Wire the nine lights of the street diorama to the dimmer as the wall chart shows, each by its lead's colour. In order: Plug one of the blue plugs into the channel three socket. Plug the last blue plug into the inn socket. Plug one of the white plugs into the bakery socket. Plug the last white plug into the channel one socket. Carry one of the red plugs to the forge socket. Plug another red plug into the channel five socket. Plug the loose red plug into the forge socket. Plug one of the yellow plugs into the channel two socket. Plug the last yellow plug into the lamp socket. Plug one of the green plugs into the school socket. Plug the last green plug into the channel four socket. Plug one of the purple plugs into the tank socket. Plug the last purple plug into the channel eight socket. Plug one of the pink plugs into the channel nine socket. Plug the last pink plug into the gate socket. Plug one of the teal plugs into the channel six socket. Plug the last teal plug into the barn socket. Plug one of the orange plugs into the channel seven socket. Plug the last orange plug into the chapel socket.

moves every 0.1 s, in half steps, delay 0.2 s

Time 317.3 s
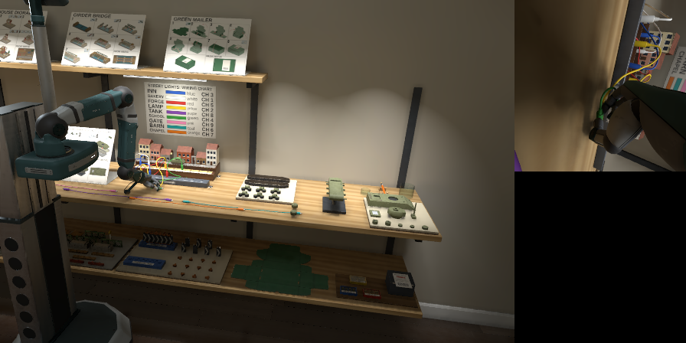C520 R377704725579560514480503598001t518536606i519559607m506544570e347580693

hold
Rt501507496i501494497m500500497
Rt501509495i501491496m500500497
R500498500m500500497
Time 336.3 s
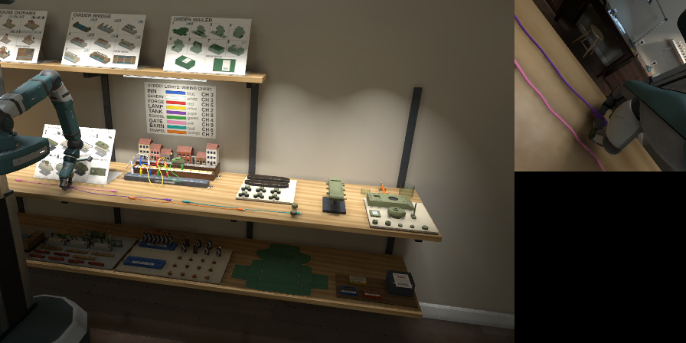C520 R261701711484599504496503400001t518535605i519558607m507545564e259564710

R536466517534462524500m500499503
R539468520535456521500
R541470519537454518500t500502499
R541472519537450514500
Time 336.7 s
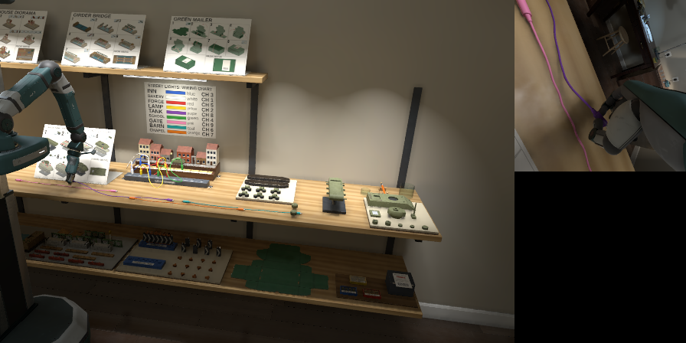C520 R269693716463591520523530407001t518534606i519558607m507544566e265554702

R540474517536448510500
R539476520534446505500
R539476518532446501500
R540480517531444497500
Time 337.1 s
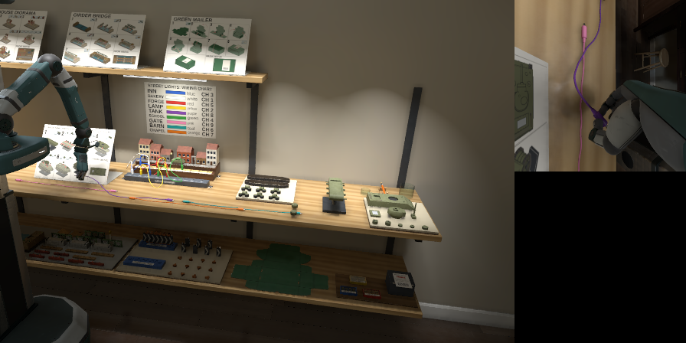C520 R277687720448581525551554433001t518534606i519558607m507544566e270547694

R540484517528444494500m500500501
R542488516526444490500t500503499
R542492516525444487500t500504499i500497499m500501499
R542496514522442483500t501504498m500501498
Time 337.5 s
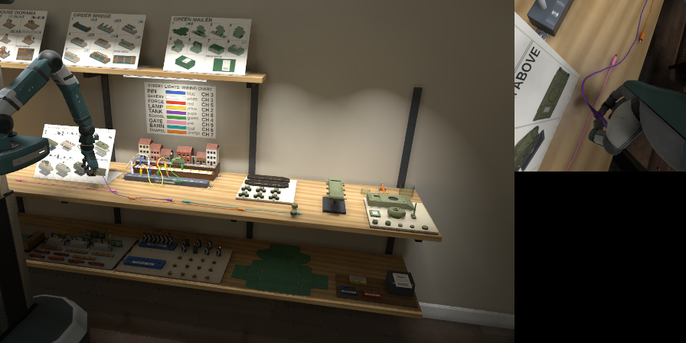C520 R285684723442579520572561467001t518534606i519558607m507544566e274544689

R539500513519442482500t501505498i501496498m500500497
R540504511518444479500i501495498m500500498
R540506511515444477500
R540508509514444474500i501495498m500501499
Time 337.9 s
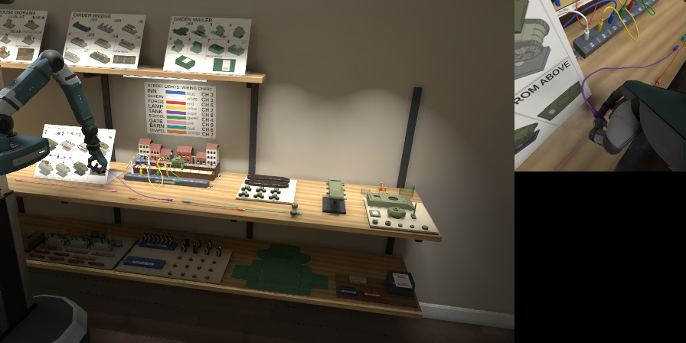C520 R294684725447584508585552509001t518535606i519558607m507544564e277544687

R540512509511444472500t501505498
R537516508508446469500
R539518507507446467500
R538520505506446466500
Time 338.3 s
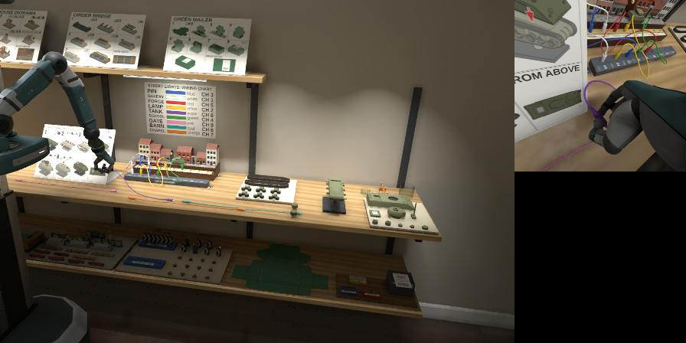C520 R303687727464593496581533548001t518535606i519557607m507545563e280546687

R537520503504448464500
R539522501501450461500
R539526501500450460500
R540530498497454458500
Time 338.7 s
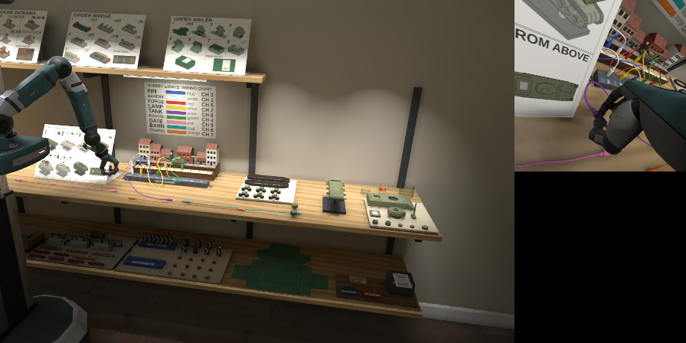C520 R312691728493599489562513577001t518535606i519557607m507545563e284551688

R539532496496458461500
R537540495496470467500
R531548493496480478500
R523544494498492488500
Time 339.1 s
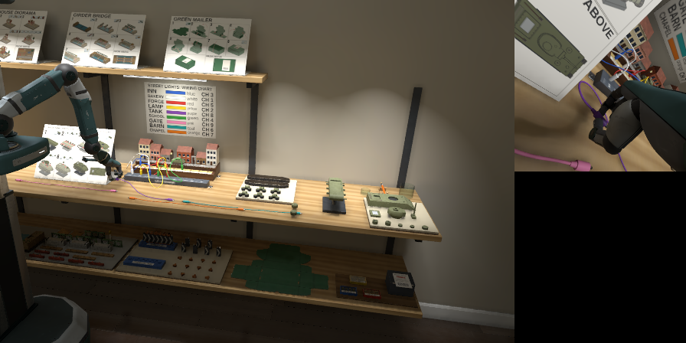C520 R322698727524597489538501592001t518535606i519557607m507545563e289560691

R515534494t500504498
R507518495t500503499i500497499
R501506497499500498500t500501499i500498499m500500501
R499502498499492492500t500501500i500499500m500500501
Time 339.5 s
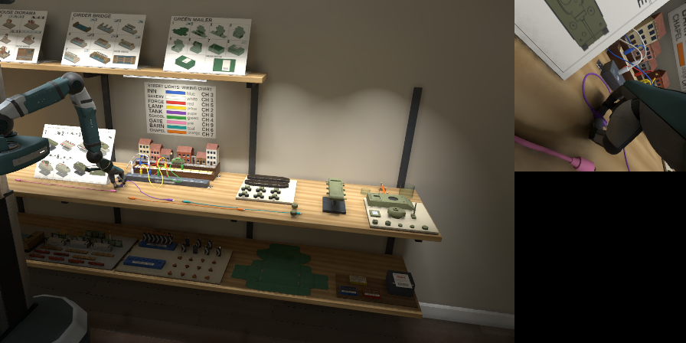C520 R326705726529595489535500594001t518535606i519557607m507545563e293568693

R499502498496484484500t500499500i500501500m500500499
R497502499494476477500t500498500i500502500m500500499
R497504499491470471500
R497504499490468467500
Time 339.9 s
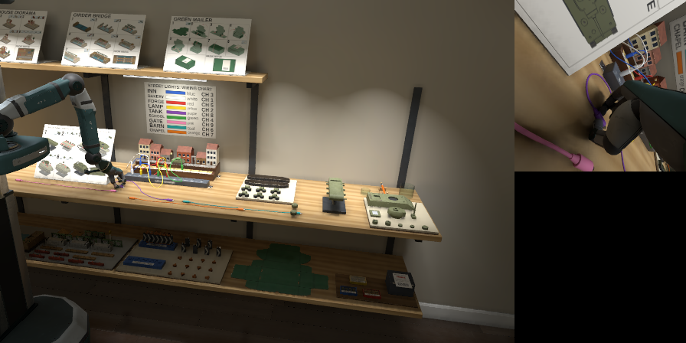C520 R326705726543590492522499598003t517533606i519559607m507545563e293569693

R497504499492470467500i500501501
R497504499491474471500
R499504498494480477500t500504501i500497502m499498512
R499506498495490487500
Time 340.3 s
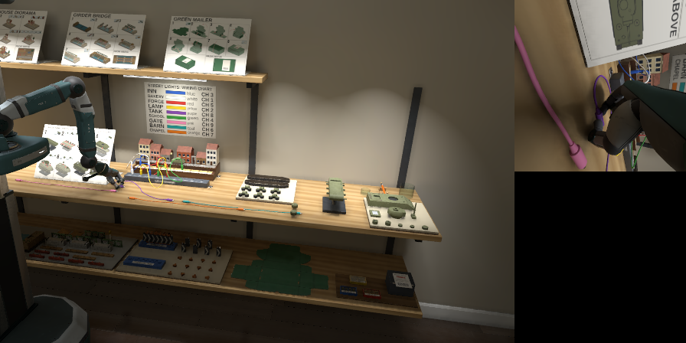C520 R326705727561579497503501600004t517533606i519559607m507545563e293572695

Rt500500501i499501501
Rt501501498i500500499m500501502
R501506497t501503497i500498498m500500498
Rt502505497i501496498m500500497
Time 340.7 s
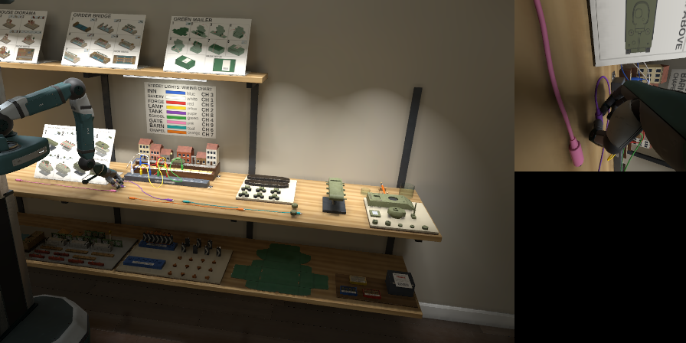C520 R326705727566575499499503600002t517534606i518559607m506543574e293574696

R499504498499498496500t501504498m500500497
R499506498501486478500t501504498m500500497
R497506497503478461500m500500497
R497504497501484468500m500500497
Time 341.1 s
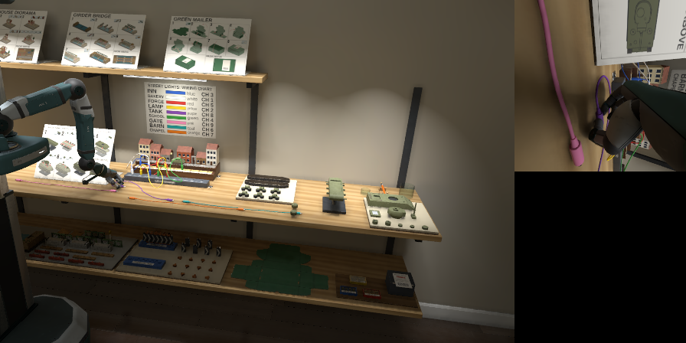C520 R327705727573568503493503600001t518534605i519558606m506543570e293576696

Rm500500497
hold
R499504498500500500500m500500497
hold
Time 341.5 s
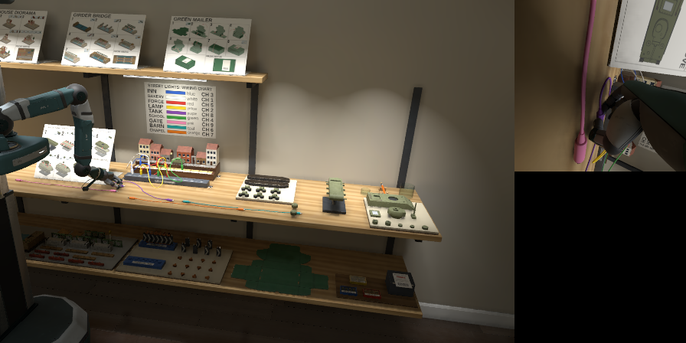C520 R327704727580560507488503599001t518535605i519558606m506543566e293580698

R500500500
Rm500501498
hold
hold
hold
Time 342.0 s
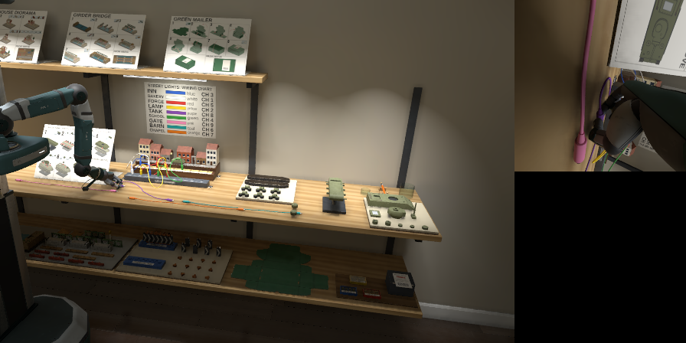C520 R327704727580560507488503599001t518535605i519558606m506544563e293580698

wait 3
Rt500504499m500501499
Rt500502499i500498499
Rt500499500i500501500m500499500
Rt500498500i500502500m500499501
R501500502t500499501i499502502m500499503
Rt500502500i499499501m500499511
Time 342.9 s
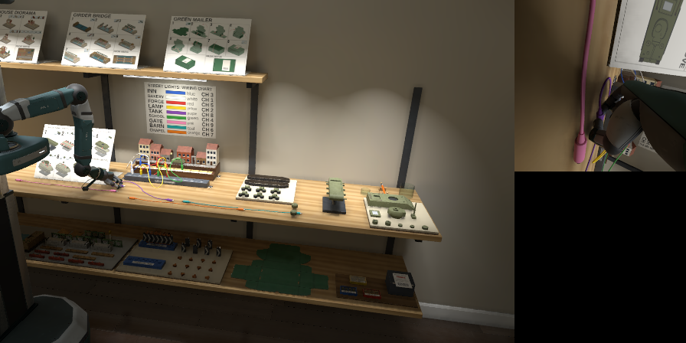C520 R327704727580560507488503599002t518534605i519559606m506544563e293580698

Rt500503500i500498501m500500507
Rt500504499i500498499m500500503
Rt500502499m500501498
Rt500503499m500500497
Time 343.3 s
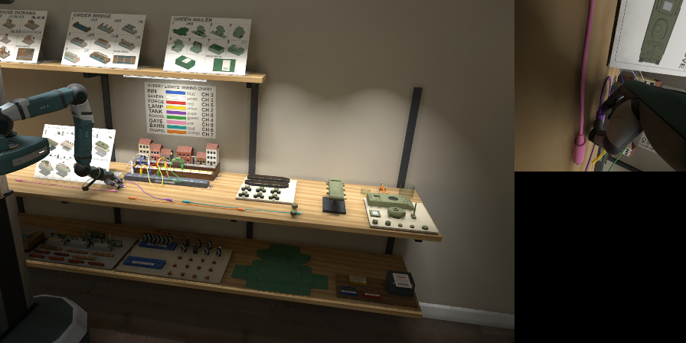C520 R327704727580560508488503599001t517535606i518559607m506543571e293580698

Rt500502499
Rm500500498
Rt501504499i501496499
Rt501507497i501494497m500501498
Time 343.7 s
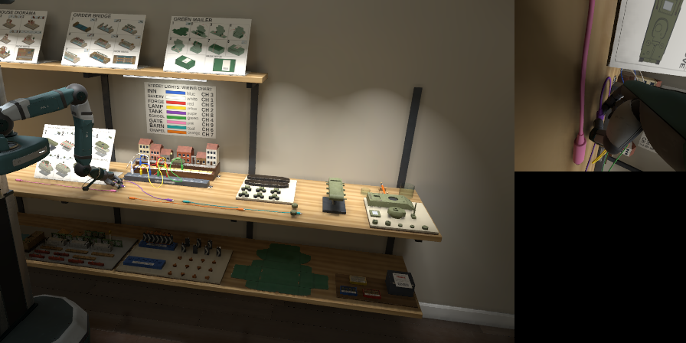C520 R327704727580560507488503599001t517535606i518559607m506544568e293580698

R500492500i501493497m500501498
R500478500t501508496m500500497
R503456501503502501500t501507496m500500497
R505436502505506507500t501508496i501493497
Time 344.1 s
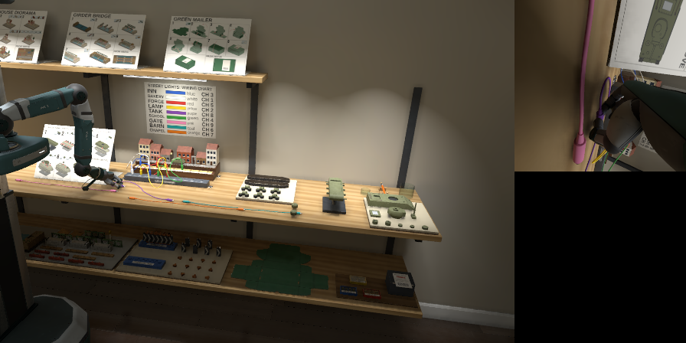C520 R327703727580560507488503599001t517536606i518559607m506545566e293578697

R511420507513514517500m500501499
R522414513523524528500
R528414517530532536500
R530416519532534539500
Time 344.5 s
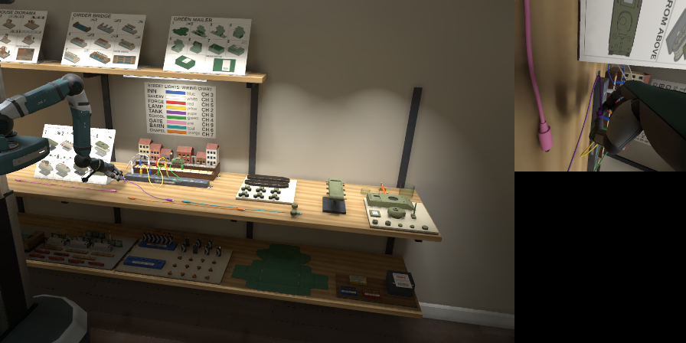C520 R328689728575566506496496600001t517536606i518559607m506545563e290562692

R532420518532536539500
R534424517534536539500
R537432520535536536500
R541440525535536536500
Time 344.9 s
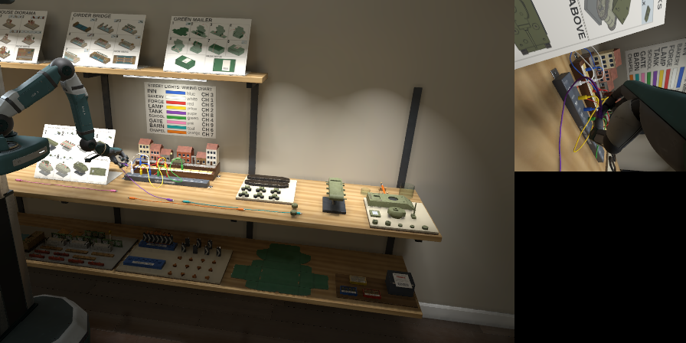C520 R334672733555583507525475594001t517536606i518559607m506545563e285547683

R548450531535536536500
R554460536535536536500
R563472543535536538500t502510495i502492496
R567482550535536538500t502512493i502490495
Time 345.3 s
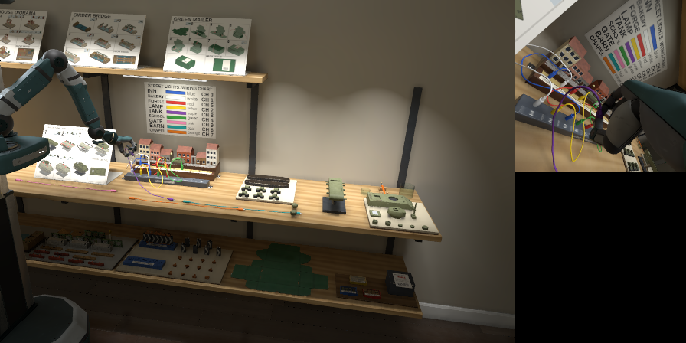C520 R343661739534592518557465574001t517536606i518559607m506545563e284542678

R573494554537536536500t502514492i502488494
R579504558537536536500t502515491i502487493
R585512562537536536500t502517489i503485491
R588518565538536533500t503518488
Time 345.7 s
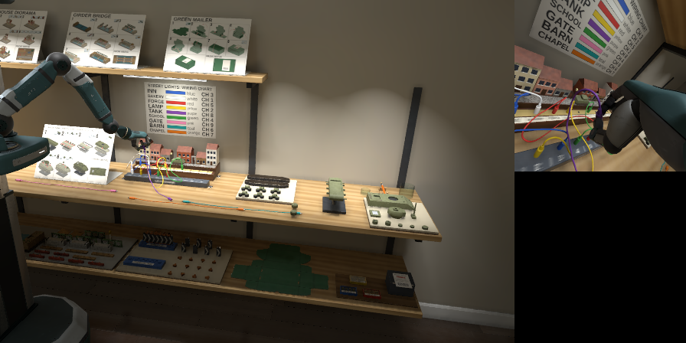C520 R357658751515592536583468546001t517536606i518558607m506545563e290549681

R590528569538536533500t503519488i503484490
R590536571538536535500
R576556566532530529500
R554580555522520520500
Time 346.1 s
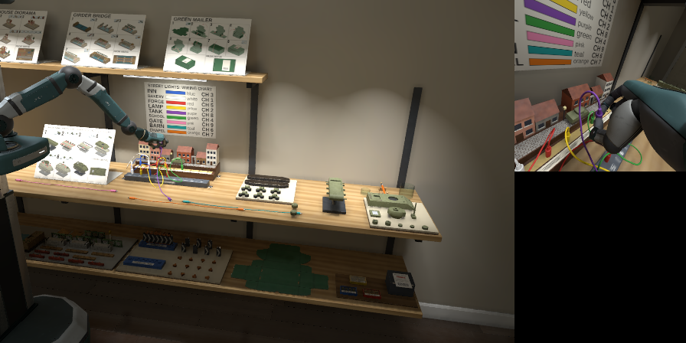C520 R375662767504582557598484515001t518536606i520558608m506545563e298568687

R530590540514510510500
R513588523
R503572509
R501556502
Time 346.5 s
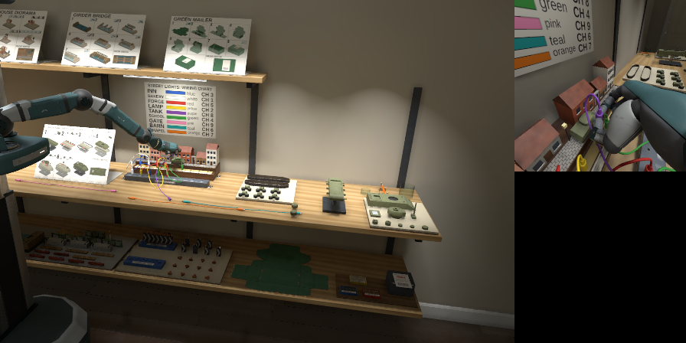C520 R384677778501573568600497501001t518536606i519558608m506545563e302592692

R499534498t502516490i502485491m500500499
R499516498t501512493i501489494
hold
Rt502514492i502487493
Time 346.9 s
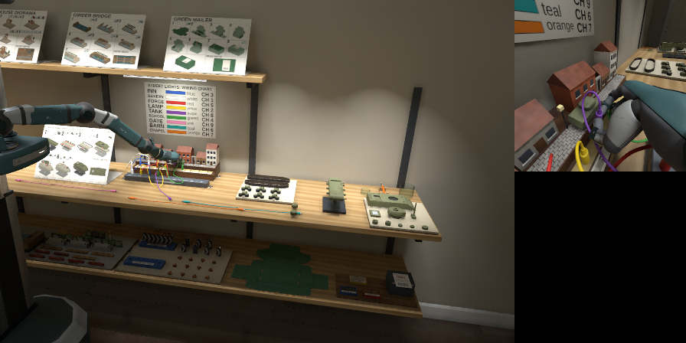C520 R385687779502573569600496502001t517536606i519558608m506545563e302600692

Rt502517490i503485491
R500502500
Rt503518489i503484490
hold
